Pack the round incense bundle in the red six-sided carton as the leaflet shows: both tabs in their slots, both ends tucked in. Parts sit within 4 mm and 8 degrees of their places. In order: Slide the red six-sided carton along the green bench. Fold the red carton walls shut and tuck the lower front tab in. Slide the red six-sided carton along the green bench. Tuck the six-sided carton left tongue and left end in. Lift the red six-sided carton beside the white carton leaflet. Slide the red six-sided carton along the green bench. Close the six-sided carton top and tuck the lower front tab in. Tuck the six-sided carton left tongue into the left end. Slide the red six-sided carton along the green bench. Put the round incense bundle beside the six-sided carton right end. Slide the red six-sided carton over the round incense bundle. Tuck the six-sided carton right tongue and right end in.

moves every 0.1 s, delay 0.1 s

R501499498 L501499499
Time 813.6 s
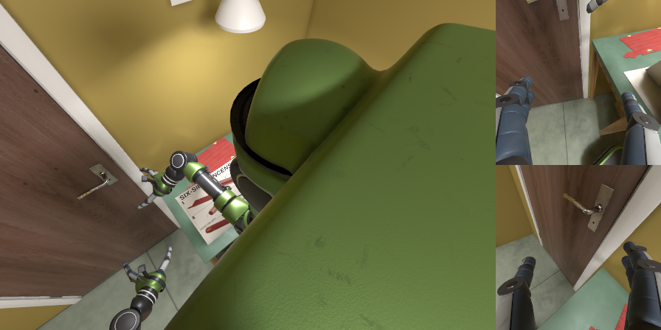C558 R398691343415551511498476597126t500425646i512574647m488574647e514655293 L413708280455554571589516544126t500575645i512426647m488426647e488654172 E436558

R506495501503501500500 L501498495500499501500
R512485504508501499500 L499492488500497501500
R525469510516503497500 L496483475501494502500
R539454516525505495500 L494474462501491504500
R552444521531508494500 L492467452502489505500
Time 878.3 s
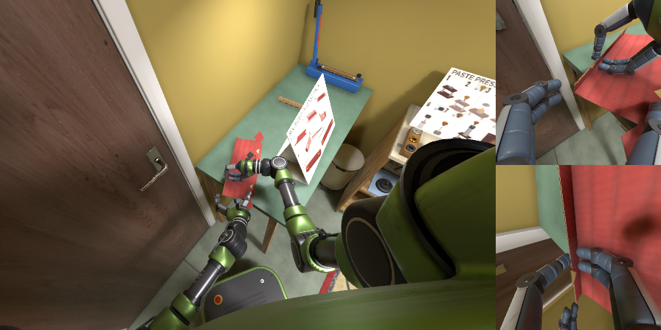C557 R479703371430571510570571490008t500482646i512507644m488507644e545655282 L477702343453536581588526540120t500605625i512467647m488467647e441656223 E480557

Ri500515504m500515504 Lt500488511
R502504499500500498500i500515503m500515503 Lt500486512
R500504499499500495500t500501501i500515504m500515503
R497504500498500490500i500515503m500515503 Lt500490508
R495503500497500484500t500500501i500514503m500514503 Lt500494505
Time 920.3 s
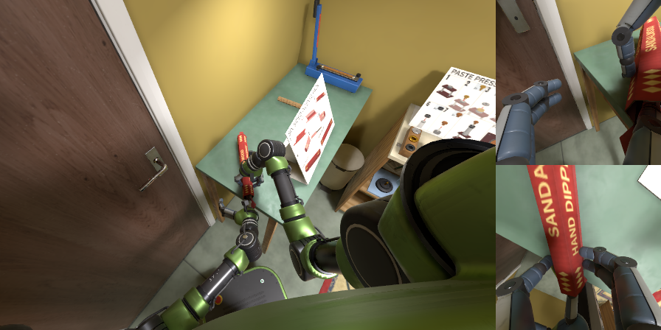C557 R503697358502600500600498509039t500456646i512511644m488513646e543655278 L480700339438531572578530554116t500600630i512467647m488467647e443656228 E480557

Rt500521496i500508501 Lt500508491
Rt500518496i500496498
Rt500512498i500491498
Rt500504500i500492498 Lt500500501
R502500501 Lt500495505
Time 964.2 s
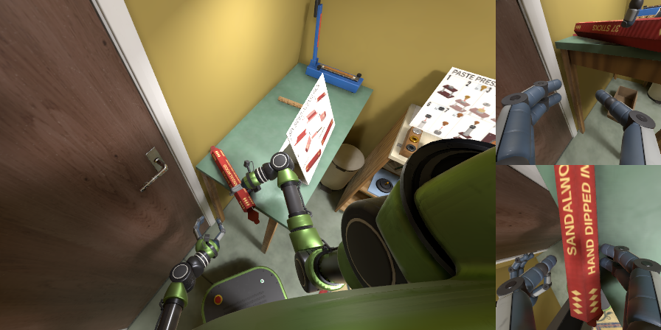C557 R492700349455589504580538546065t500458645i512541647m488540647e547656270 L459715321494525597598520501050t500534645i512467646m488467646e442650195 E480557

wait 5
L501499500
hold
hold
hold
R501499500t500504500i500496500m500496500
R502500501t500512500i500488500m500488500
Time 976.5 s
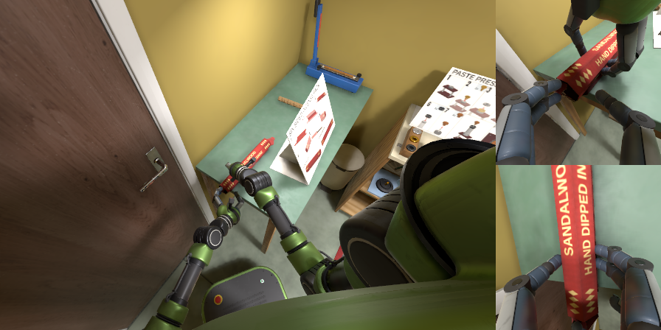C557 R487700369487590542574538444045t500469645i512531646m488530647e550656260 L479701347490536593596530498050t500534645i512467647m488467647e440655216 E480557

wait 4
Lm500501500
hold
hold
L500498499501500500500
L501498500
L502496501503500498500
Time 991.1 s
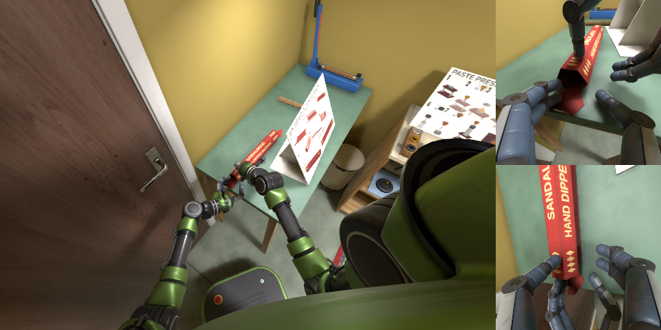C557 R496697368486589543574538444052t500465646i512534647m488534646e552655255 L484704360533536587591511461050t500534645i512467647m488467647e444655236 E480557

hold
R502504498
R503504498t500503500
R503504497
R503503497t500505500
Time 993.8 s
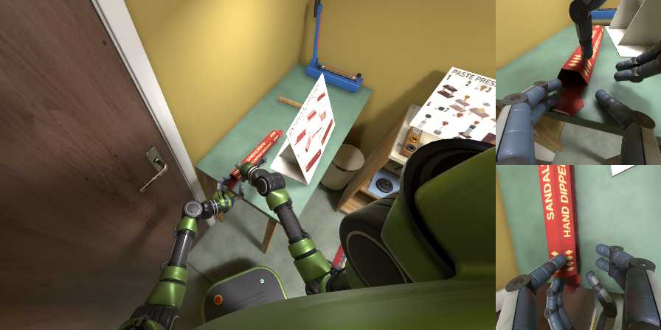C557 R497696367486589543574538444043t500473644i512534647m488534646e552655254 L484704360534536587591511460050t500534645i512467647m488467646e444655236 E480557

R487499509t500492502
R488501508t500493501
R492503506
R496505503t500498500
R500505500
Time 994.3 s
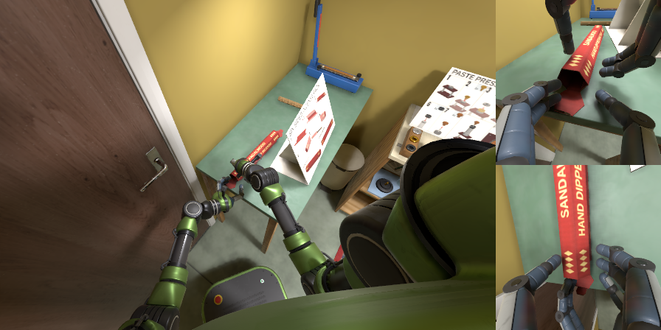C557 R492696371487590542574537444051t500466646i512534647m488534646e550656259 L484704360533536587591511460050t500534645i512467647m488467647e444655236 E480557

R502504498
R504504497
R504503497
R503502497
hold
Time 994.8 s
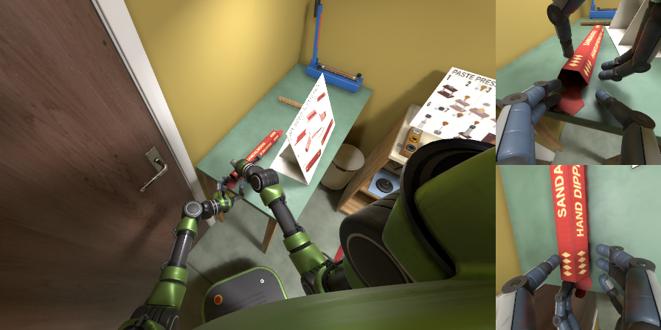C557 R493698370486589542574538444053t500464646i512534647m488534646e550656259 L484704360533536587591511460050t500534645i512467647m488467647e444655236 E480557

Lm500499500
hold
R500501499t500503500
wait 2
R501501498t500504499
R502501498
Rt500504499
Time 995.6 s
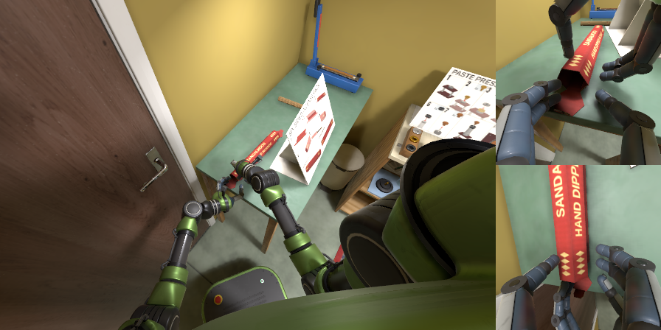C557 R493698370486589543574538444053t500463646i512534647m488534646e551655258 L484704360534536587591511460050t500534645i512467647m488467646e444655236 E480557

hold
Rt500504500
hold
Rt500505500
hold
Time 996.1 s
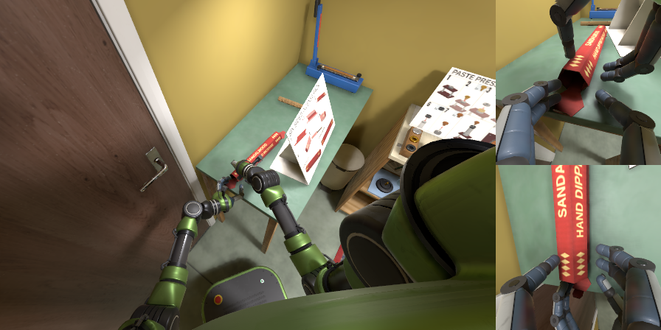C557 R493698370486589543574538444053t500464645i512534647m488534646e551655258 L484704360534536587591511460050t500534645i512467647m488467646e444655236 E480557

hold
hold
hold
R501498499
R501495498
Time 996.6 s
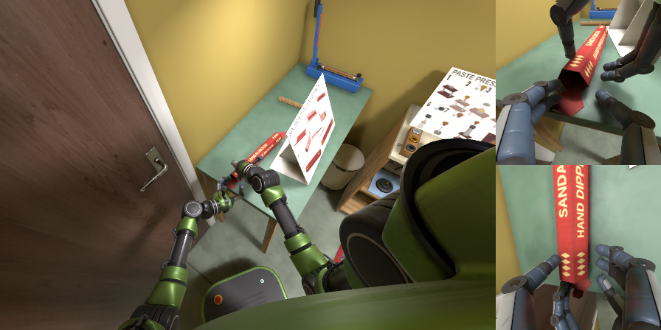C557 R493698370486589543574538444052t500465645i512534647m488534646e551655258 L484704360534536587591511460050t500534645i512467647m488467646e444655236 E480557

R503493496 Lm500499501
R506493494
R509495493t500499500
R510498492t500497500
R509501493
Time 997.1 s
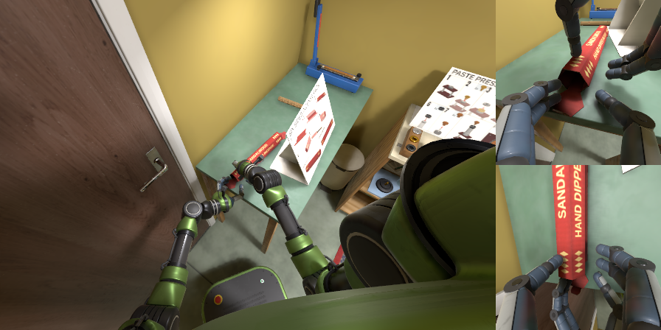C557 R495696368487590542574538444049t500468645i512534647m488534646e551655256 L484704360534536587591511460050t500534645i512467647m488467647e444655236 E480557

R507505495
R504507496
R502507498 Lm500499500
R502506498
R502506497
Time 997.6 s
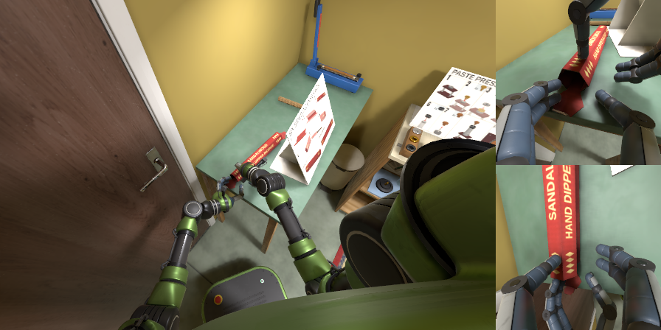C557 R498697367486589543574538444052t500465645i512534647m488534646e552655254 L484704360534536587591511460050t500534645i512467647m488467647e444655236 E480557

R502506497
R502506497
R502505498
Rt500504501
hold
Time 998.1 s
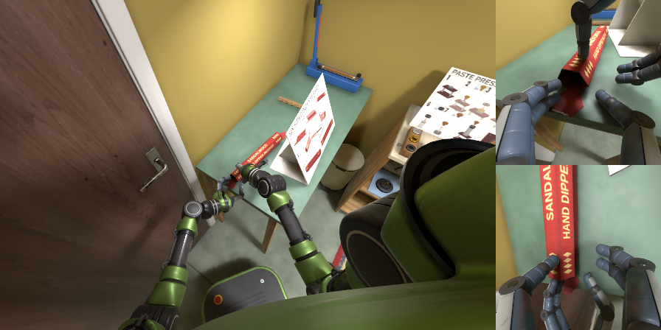C557 R498698366486589544573539445055t500462645i512534647m488534646e553655253 L484704360534536587591511460050t500534645i512467647m488467647e444655236 E480557

Rt500506501
Rt500506500
Rt500507500
hold
Rt500508499
hold
R502506498t500508499 Lm500500501
R503507497t500508499 Lm500500501
Rt500509499 Lm500499500
R503507497 Lm500499500
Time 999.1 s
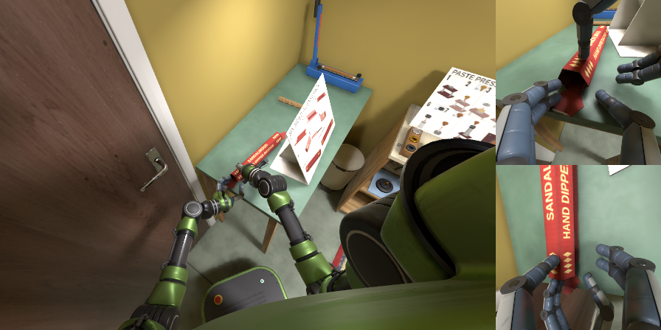C557 R499698366485589544573540445055t500462646i512534647m488534646e553655253 L484704360534536587591511460050t500534645i512467647m488467647e444655236 E480557

Rt500511499
hold
Rt500512498 Lm500499500
Rt500513498
hold
Rt500513498
Rt500514498
hold
R503507497t500514498
R504508496t500514498
hold
R504509496t500515499
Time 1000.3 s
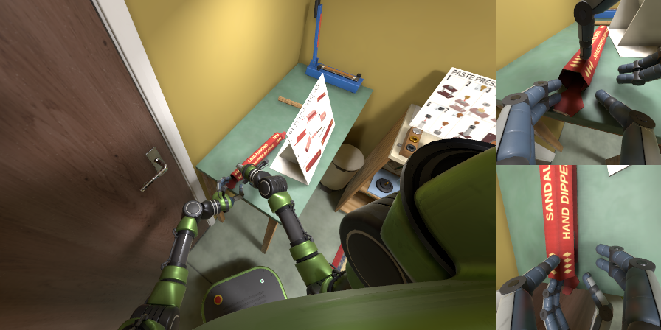C557 R499698366485588544573540445054t500463645i512534647m488534646e553655252 L484704360534536587591511460050t500534645i512467647m488467647e444655237 E480557

hold
Rt500515498
Rt500516498
hold
Rt500517498
hold
Rt500517497
Rt500517497
R502507498t500518497
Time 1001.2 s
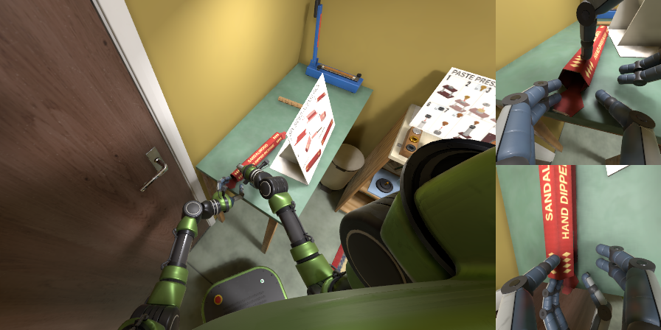C557 R499698366484588545573541445053t500464646i512534647m488534646e553655252 L484704360534536587591511460050t500534645i512467647m488467647e444655237 E480557

R500503499
R499499500497501497500
R498496500497503498500
R497495505498504498500t500511498 Lm500499500
R497494513499505499500t500504499
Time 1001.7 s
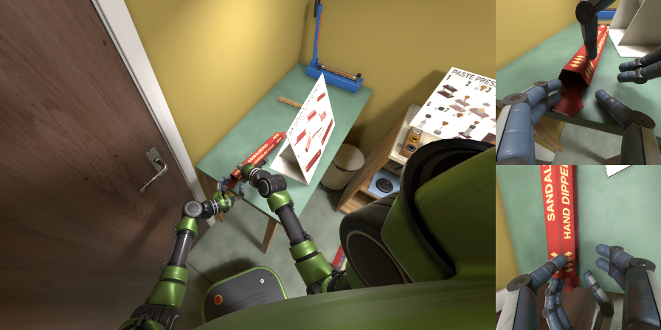C557 R499697366487589543573538443040t500477644i512534647m488534646e553655252 L484704360534536587591511460050t500534645i512467647m488467646e444655236 E480557

R496493522t500490502
R498497527t500486502
R500502528
R503506528
R504507522
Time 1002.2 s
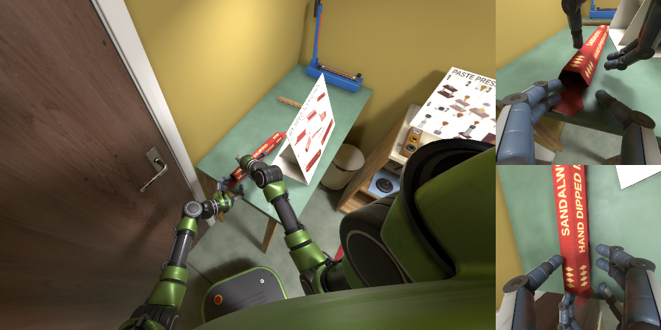C557 R498696375489590543571538440050t500467645i512534647m488534646e550656260 L484704360534536587591511460050t500534645i512467647m488467646e444655236 E480557

R503505513 Lm500499501
hold
hold
hold
R501503502t500504501i500495500m500496501
R502506504
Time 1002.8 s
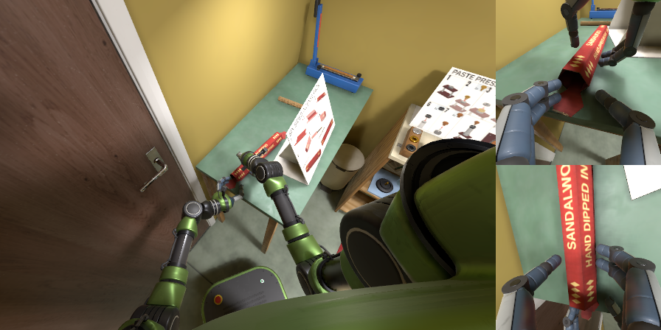C557 R499697380489590543571538440051t500466645i512534647m488534646e548656264 L484704359534536587591511460050t500534645i512467647m488467647e444655236 E480557

R502506504t500505500i500495500m500495500
Rt500501500i500499500m500498500
Rt500504499i500498499m500497499
R500501500t500508498i500495499m500495499
Rt500509498i500494499m500494499
Ri500494499m500494499
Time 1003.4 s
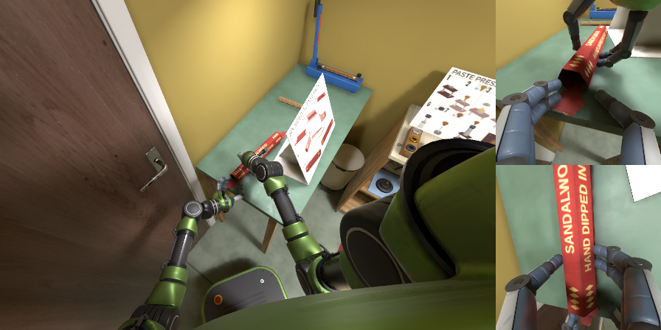C557 R499699381489589543571538440043t500470645i512529647m488530647e547656265 L484704360534536587591511460050t500534645i512467647m488467647e444655236 E480557

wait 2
L498500498499503499500
L496497498499506499500
L493496497
L490495497
L487492493500499500500m500500499
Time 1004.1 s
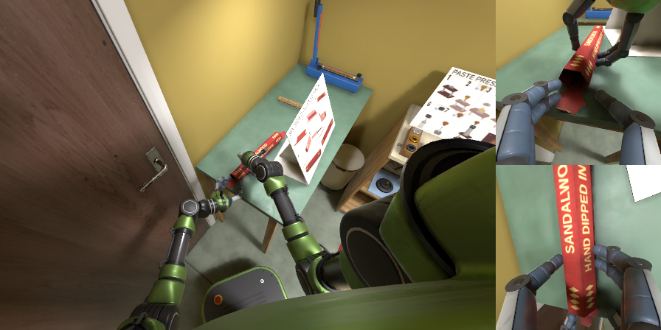C557 R499699381489590543571538440043t500470645i512529646m488530647e547656265 L483704359538536585589510456050t500534645i512467647m488466647e444655237 E480557

L486491489501495502500
L492490486503489504500
L500490486504483505500
L510492489506479506500
L516494494506479506500
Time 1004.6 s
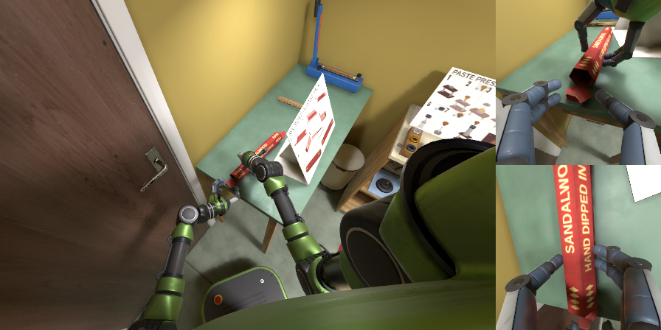C557 R499699381489589543571538440043t500470645i512529646m488530647e548656265 L479700355525535590594515468050t500534645i512467647m488467646e444656228 E480557

L517496497506482506500
L515497499505486504500
hold
L505499499
hold
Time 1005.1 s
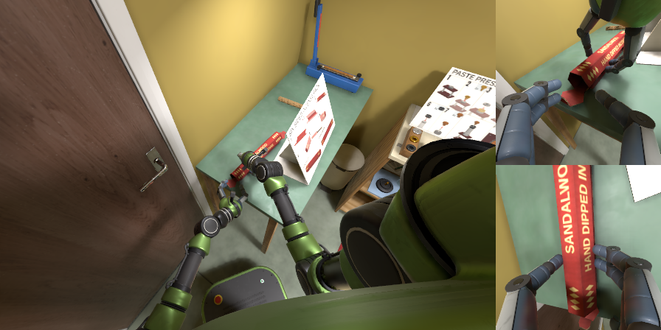C557 R499699381489589543571538440043t500470645i512529646m488530647e547656265 L484699354503530595597522490050t500534645i512467647m488467646e442656223 E480557

hold
hold
R498500497 L495500494500499501500
R496499494 L489500487500498501500
R491498489 L482502478501498500500
R488498484 L477504472502499499500
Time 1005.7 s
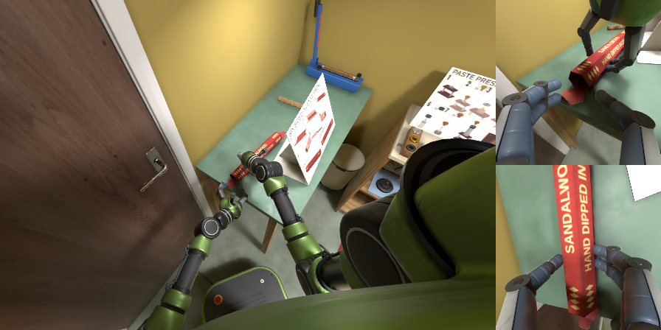C557 R499699380489590543571538440043t500470645i512529646m488530647e547656265 L483699353502530595597523491050t500534645i512467647m488467646e442656221 E480557

R484498481 L475508469503499498500
R483498479 L475511470
R483499479 L478515474502500499500
R484500481 L482517479
R487501485500500500500 L488516485
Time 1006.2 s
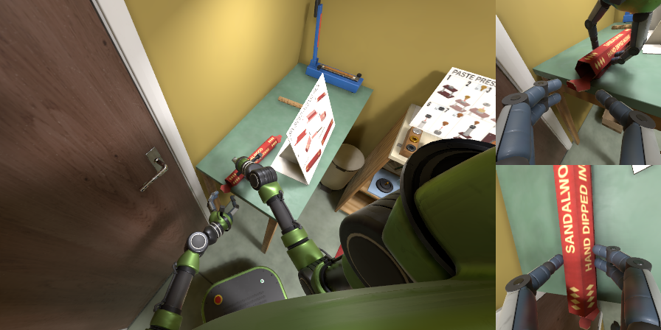C557 R493699374489590543571538440042t500470645i512529646m488531647e550656261 L474703342501528596597522492050t500534645i512467647m488467646e440654210 E480557

R491501489 L493514492
R495501493 L498510497
L502506501
L503502502
L503501502
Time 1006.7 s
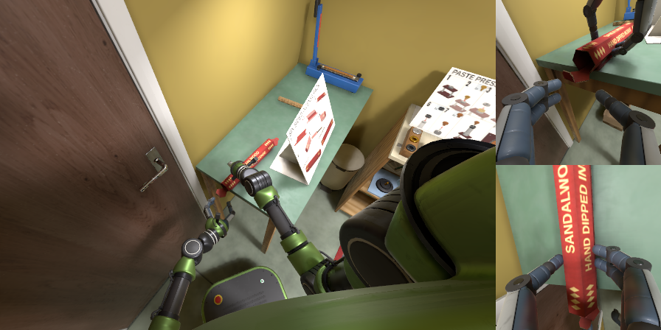C557 R489699369489589543571538440042t500470645i512529646m488531647e551656260 L471708338502527596597521492050t500534645i512467647m488467646e441654208 E480557

hold
hold
hold
L502496503500499500500
L505493505500498500500
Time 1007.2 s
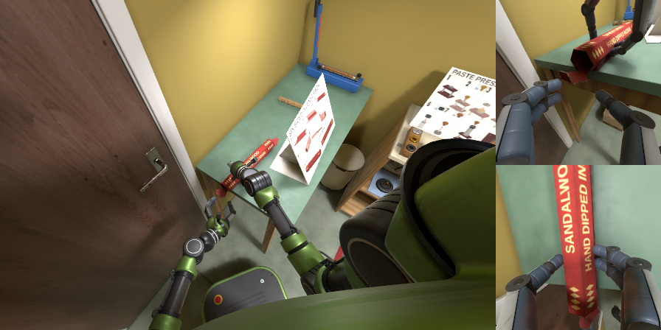C557 R489699369489590543571538440042t500470645i512529646m488531647e551656260 L471709339501527596597521492050t500534645i512467647m488467646e441654209 E480557

L507493508500498501500
L508495508499499501500
L507497508499500502500
L507498507498500502500
L506498506498500502500
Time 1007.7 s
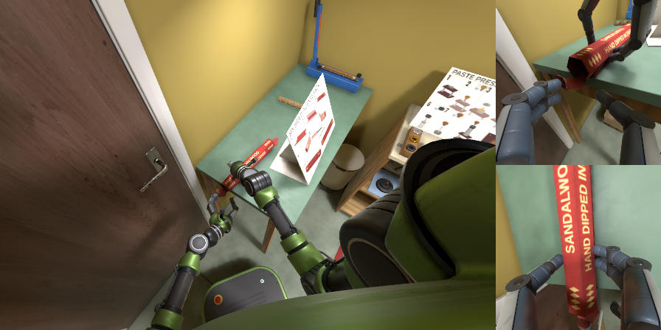C557 R489699369489590543571538440042t500470645i512529646m488531647e551656260 L474707342499528596597523494050t500534645i512467647m488467646e440654211 E480557

L506498506
L505497505498500501500
L504496504498500502500
L504494503497500503500
L504493503496500503500i500502499
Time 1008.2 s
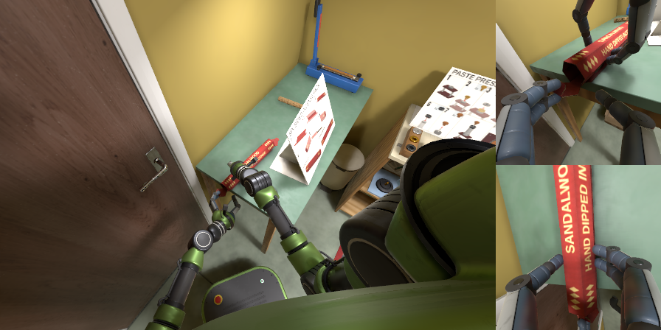C557 R489699369489590543571538440042t500470645i512529646m488531647e551656260 L476706345498531595597525494051t500534645i512466647m488467646e440655214 E480557

L504493503496500503500
L504493504496500503500
L505493505496500503500i500501500
L505493506
L505494506
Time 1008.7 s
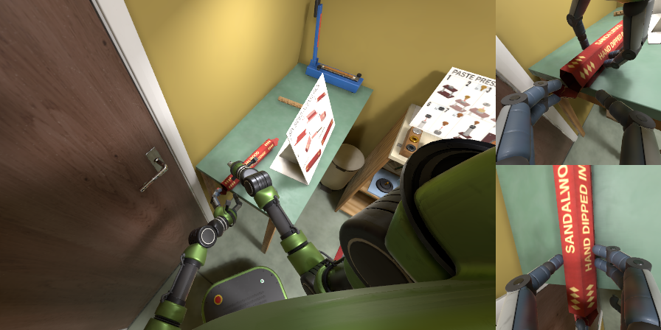C557 R489699369489590543571538440042t500470645i512529646m488531647e551656260 L477703347497536593595529492050t500534645i512468646m488466646e441655215 E480557

L505495505
L505496504i500499501m500501501
L504497503
L503498502501500500500
hold
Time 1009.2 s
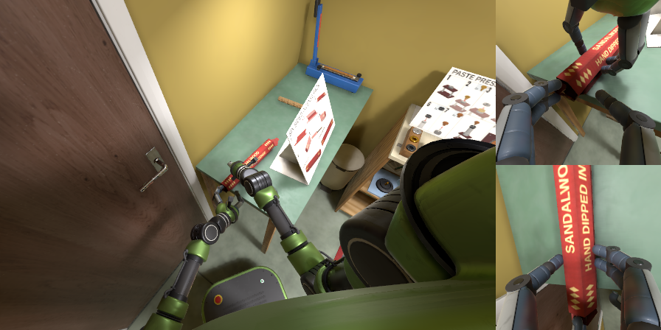C557 R489699369489590543571538440042t500470645i512529646m488531647e551656260 L479701349497537593595529492050t500534645i512467647m488466647e441655218 E480557

hold
hold
L501498501501500499500
L502497501m500502499
L502496502502500497500
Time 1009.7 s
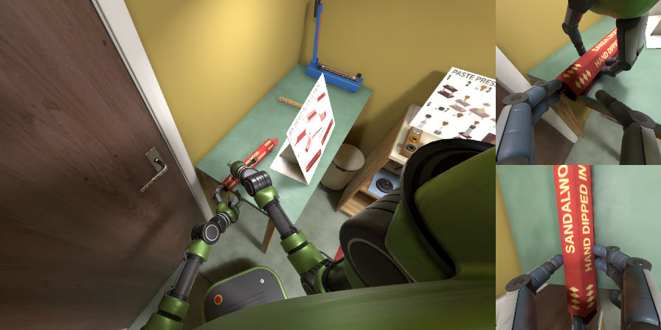C557 R489699369489590543571538440042t500470645i512529646m488531647e551656260 L480701349497536593595529492050t500534645i512467647m488466647e441655218 E480557

Rm500493498 L502495502504501496500m500502499
L502494502505500496500i500499499
L503494502504500497500m500502500
L503495503504500498500
L504496503503500498500
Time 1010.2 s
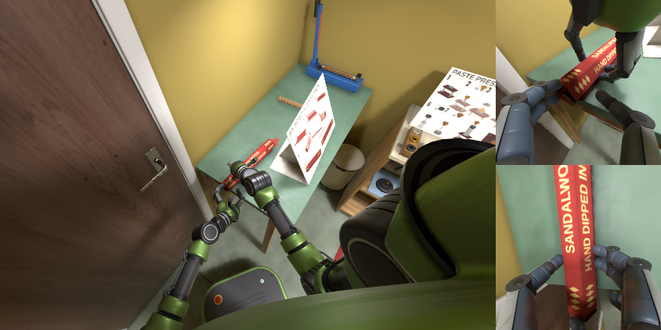C557 R489699369489589543571538440042t500470645i512529646m488530646e551656260 L480699350498531595597525494051t500534645i512467646m488466646e441655218 E480557

L503497503m500503500
L503497503i500501500
L503497502501501500500
L502498501
Lm500504500
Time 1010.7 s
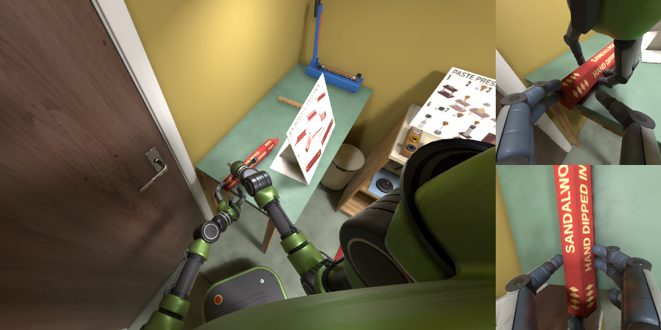C557 R489699369489589543571538440042t500470645i512529646m488530646e551656260 L481699351499529596597524494051t500534645i512467646m488466647e441655219 E480557

hold
hold
L500499498
L498498497m500505499
L496497494
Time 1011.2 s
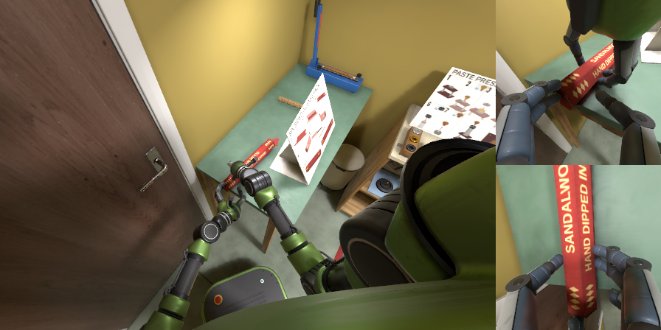C557 R489699369489589543571538440042t500470645i512529646m488530646e551656260 L481698351499529596597524494050t500534645i512467646m488466647e441655219 E480557

L494496492
L493497491m500501500
L494498492m500498500
L496498494m500497501
hold
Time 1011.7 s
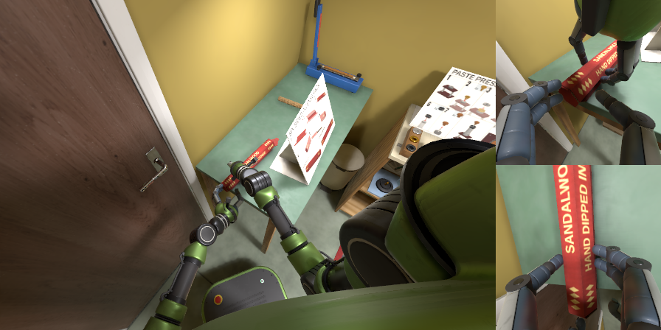C557 R489699369489589543571538440042t500470645i512529646m488530646e551656260 L479697349499529596597524494049t500534645i512467646m488469646e441655216 E480557

L499499498
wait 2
L504502500
L508505501
L511506502
L510506502
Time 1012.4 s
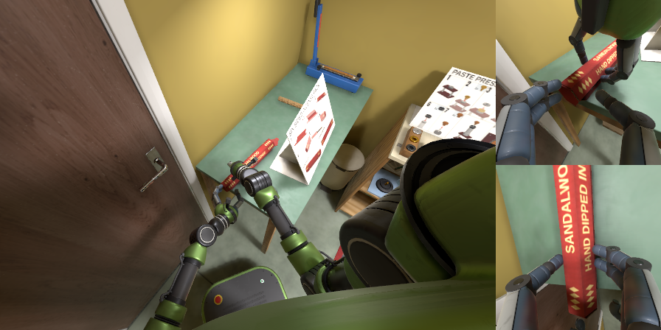C557 R489699369489590543571538440042t500470645i512529646m488530646e551656260 L479698348499529596597524494050t500534645i512467646m488467647e440655216 E480557

L507506501
L503506500
hold
L499501498
Li500500501
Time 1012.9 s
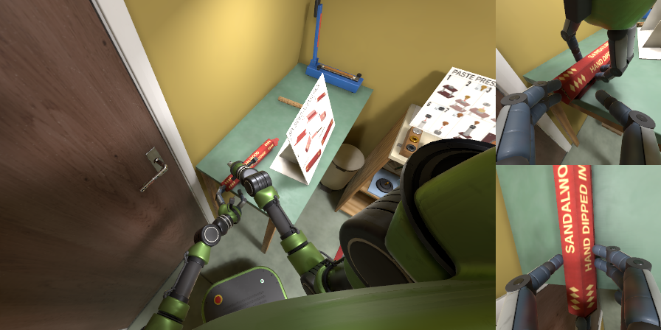C557 R489699369489590543571538440042t500470645i512529646m488530646e551656260 L482700349499529596597524494050t500534645i512467646m488467647e441655218 E480557

L498501497
hold
hold
hold
hold
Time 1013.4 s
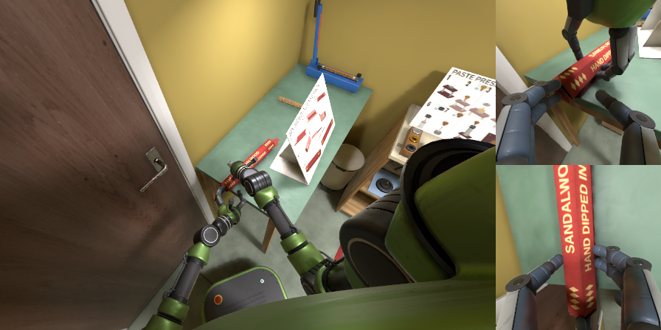C557 R489699369489590543571538440042t500470645i512529646m488530646e551656260 L481701349499529596597524494050t500534645i512467647m488467647e441655217 E480557

L501500500i500501500
L502500501
hold
hold
L501500500
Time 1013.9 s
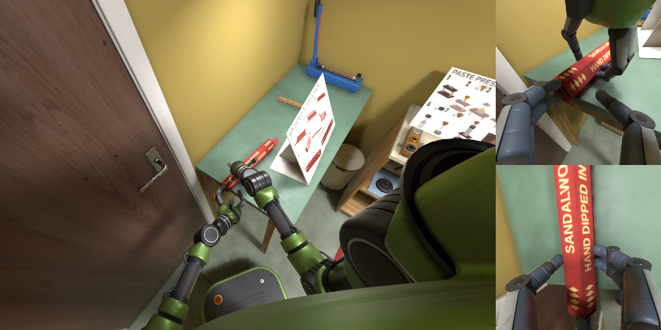C557 R489699369489590543571538440042t500470645i512529646m488530646e551656260 L482701349499529596597524494050t500534645i512467647m488467647e441655218 E480557

hold
hold
hold
L500498500
L498497499
L496495499i500502499
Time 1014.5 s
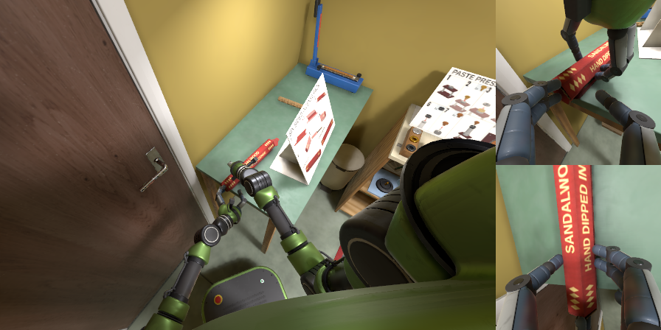C557 R489699369489590543571538440042t500470645i512529646m488530646e551656260 L482700349499529596597524494050t500534645i512467647m488467647e441655218 E480557

L494495499
Li500499500
L497497499
hold
hold
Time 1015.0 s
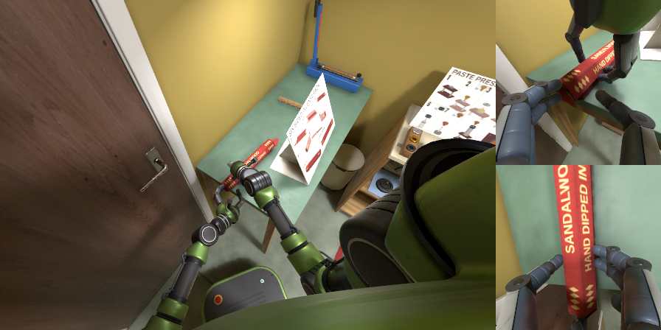C557 R489699369489590543571538440042t500470645i512529646m488530646e551656260 L480699349499529596597524494050t500534645i512467647m488467647e441655217 E480557

hold
R502499501 L503500501
R504499504 L506500503
R508499508 L511500506
R510499511 L514500509
R511499511 L515500511
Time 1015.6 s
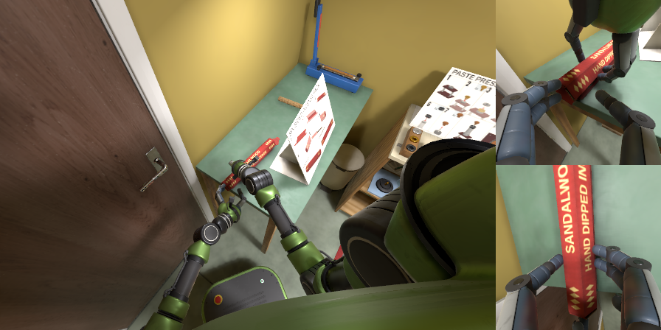C557 R491699371489590543571538440042t500470645i512529646m488530646e550656260 L482699350499529596597524494050t500534645i512467647m488467647e441655218 E480557

R510499510 L515500511
R507500507 L511501509
R505500505 L508501506
L503503503
L501503501
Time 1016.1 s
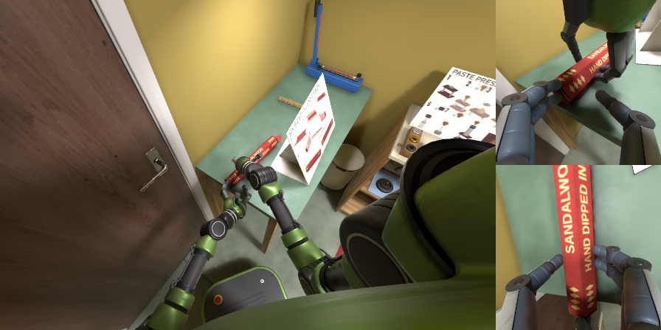C557 R494699375489590543571538440042t500470645i512529646m488530646e549656262 L487700354499529596597524494050t500534645i512467647m488467647e442656223 E480557

L500503499
L499503498i500501500
hold
L498504497
L498505497
L498507497
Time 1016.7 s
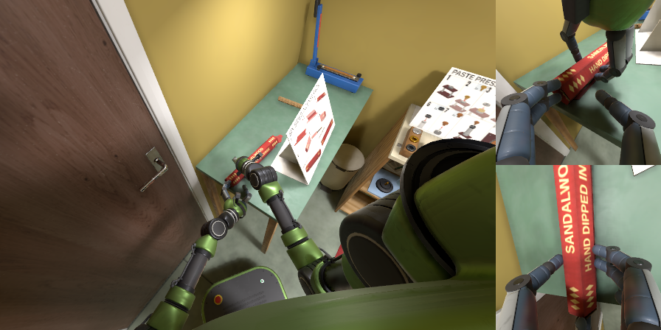C557 R494699375489590543571538440042t500470645i512529646m488530646e549656262 L487700355499528596597524494050t500534645i512466647m488467647e443656224 E480557

L499506498i500502500
hold
L500506499
hold
Li500504500
